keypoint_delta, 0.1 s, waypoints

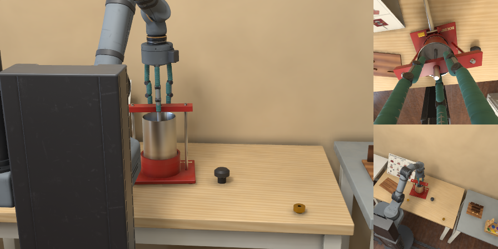R -96 479 1671, 1 100 0, 87 0 50, 52. Base. Camera 723, 0 31 95, 100 1 0

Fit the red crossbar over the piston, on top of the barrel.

R501501499504501504493501498 B500500500
